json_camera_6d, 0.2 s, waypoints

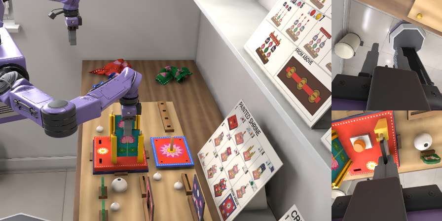R -140 78 1533, -7 87 49, 15 50 -86, 5. L -438 -326 1957, -6 87 50, 32 49 -81, 32. Base. Camera 1012, 6 -87 -50
{"right": {"position": [-0.140, 0.078, 1.533], "rotation": [0.987, -0.013, 0.163, 0.148, 0.497, -0.855], "gripper": 0.005}, "left": {"position": [-0.438, -0.326, 1.957], "rotation": [0.944, -0.114, 0.310, 0.325, 0.487, -0.811], "gripper": 0.032}, "base": [0.000, 0.000, 0.000]}

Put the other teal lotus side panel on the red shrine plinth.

{"right": {"position": [-0.142, 0.099, 1.544], "rotation": [0.987, -0.016, 0.162, 0.148, 0.498, -0.854], "gripper": 0.000}, "left": {"position": [-0.438, -0.326, 1.957], "rotation": [0.944, -0.114, 0.310, 0.325, 0.487, -0.811], "gripper": 0.032}, "base": [0.000, 0.000, 0.000]}
